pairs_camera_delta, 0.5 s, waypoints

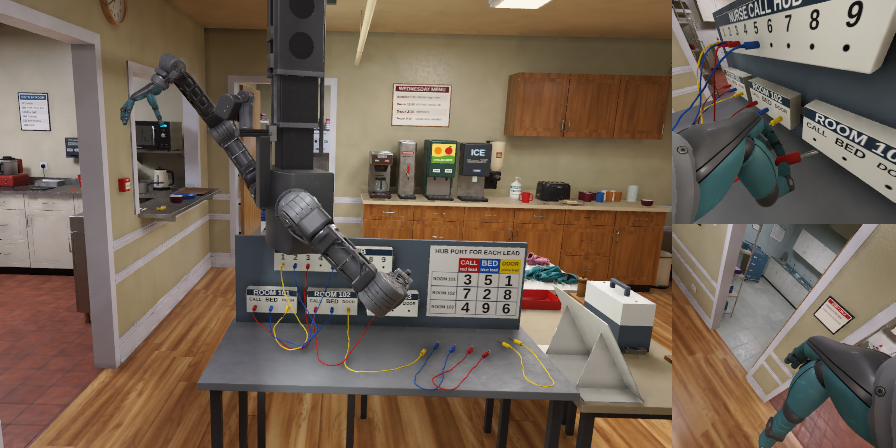R -669 -355 1724, -3 98 19, -93 4 -35, 96, tips 15 -12 123, 21 106 124, 4 106 125, -13 107 122. L 176 331 1903, 21 77 60, 89 10 -45, 2, tips 18 -35 106, 19 -59 107, 6 -45 62, -10 -43 56. Base. Camera 812, 3 -98 -19

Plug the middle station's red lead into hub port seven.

R: position x=+0 y=+0 z=+0 | L: position x=-61 y=-106 z=-9 rotation rx=+0.2 ry=-18.0 rz=-3.0 grip=-2 thumb thumb_x=+3 thumb_y=-21 thumb_z=-13 index index_x=+5 index_y=+20 index_z=-14 middle middle_x=+0 middle_y=+1 middle_z=+1 ring ring_x=+0 ring_y=+0 ring_z=+0 | base forward=+0 left=+0 turn_left=+0.0
